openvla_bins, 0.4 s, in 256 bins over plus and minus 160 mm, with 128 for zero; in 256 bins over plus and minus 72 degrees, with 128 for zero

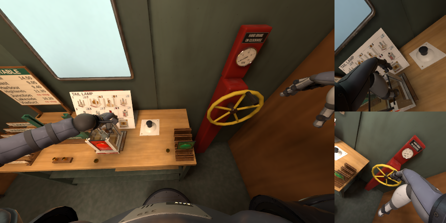R 387 -15 324, 0 65 76, -5 -76 65, 96, tips 15 -12 123, 21 106 124, 4 106 125, -13 107 122, -28 104 102. L -312 87 654, 0 64 77, 5 77 -64, 62, tips 15 -9 125, 24 -85 126, 6 -85 125, -10 -40 66, -22 -39 60. Base. Camera 770, 0 -65 -76

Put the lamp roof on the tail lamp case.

128 128 128 128 128 128 255 128 128 128 128 128 128 128 128 128 128 128 128 128 128 128 183 112 173 128 129 129 164 128 128 128 128 128 128 128 128 128 128 128 128 128 128 128 128 128 128
